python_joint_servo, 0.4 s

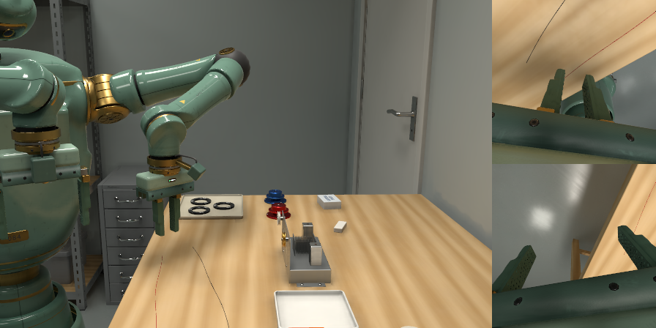R joints 118 6 -101 82 -104 101 -138, 508 21 966, 0 0 -100, 0 100 0, 110. L joints -46 120 46 132 114 -80 -79, 391 270 875, -1 0 -100, 21 -98 0, 25. Torso joints 240. Camera 1301 -84 1232, -84 50 -23, 51 86 0
right.servo_j([2.059, 0.106, -1.755, 1.428, -1.822, 1.763, -2.406])
right.gripper.move(0.110)
left.servo_j([-0.809, 2.095, 0.798, 2.300, 1.992, -1.403, -1.386])
left.gripper.move(0.025)
torso.move(0.240)

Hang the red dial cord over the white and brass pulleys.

right.servo_j([2.056, 0.105, -1.756, 1.426, -1.822, 1.761, -2.406])
left.servo_j([-0.904, 2.180, 0.755, 2.275, 1.841, -1.261, -1.969])
torso.move(0.241)
